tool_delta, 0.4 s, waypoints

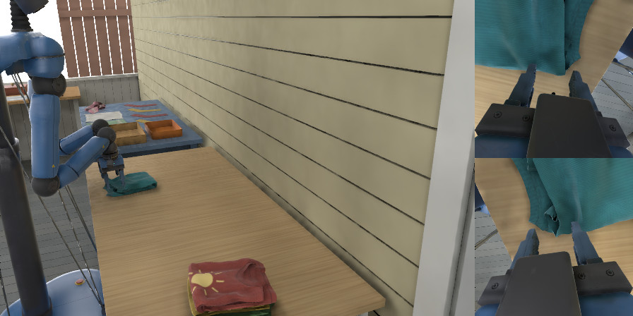R -551 695 1705, 2 100 7, 90 -5 43, 54. L -611 695 1830, 7 100 -3, -90 5 -43, 54. Base. Camera 753, -1 33 95, 100 3 0

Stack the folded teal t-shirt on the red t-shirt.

R500501516494499498509 L501503516506498498500 B500500500
